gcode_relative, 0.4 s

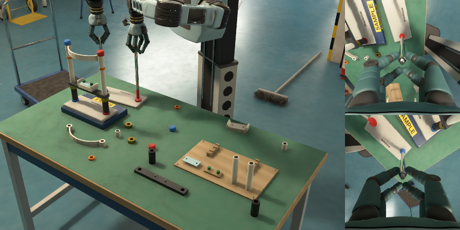R 436 -211 1025, 0 0 -100, 97 -23 0, 9, tips 18 -12 131, 19 13 131, -19 7 128, -19 -7 128. L 326 -8 1026, -1 0 -100, -95 -30 1, 9, tips 19 12 131, 19 -13 130, -19 -6 128, -19 6 128. Base. Camera 1052 1642 1787, -41 -75 -52, -88 48 0

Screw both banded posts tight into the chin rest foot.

T1 G91 G1 X-10.1 Y11.4 Z0.1 A-0.2 B0.1 C-46.6 S0.0
T1 M100 (thumb) -0.3 1.4 -0.3
T1 M100 (index) 0.0 -1.3 -0.5
T1 M100 (middle) 0.0 -1.6 -0.1
T1 M100 (ring) 0.0 1.8 -0.9
T2 G91 G1 X14.1 Y-4.1 Z0.0 A-0.1 B-0.1 C-45.2 S0.0
